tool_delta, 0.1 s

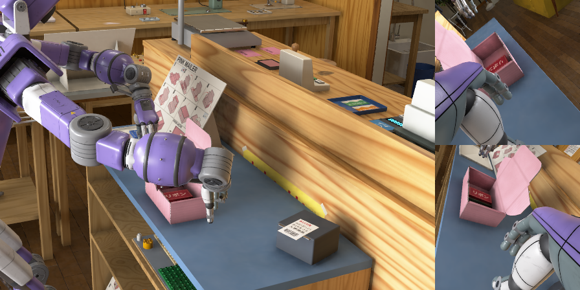R 5 742 1405, 1 99 14, 6 -14 99, 40, tips 15 20 124, 24 74 125, 7 75 125, -10 40 66. L -214 770 1912, 0 100 0, -40 0 92, 64, tips 15 -7 124, 24 -86 125, 6 -86 125, -10 -40 66. Base. Camera 1670, 1 37 93, 100 -3 0

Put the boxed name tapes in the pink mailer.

R500500500500500500499t500500500i500499500r500501500 L486557507500500500499t500500500i500500500m500499500r500500500 B500500500
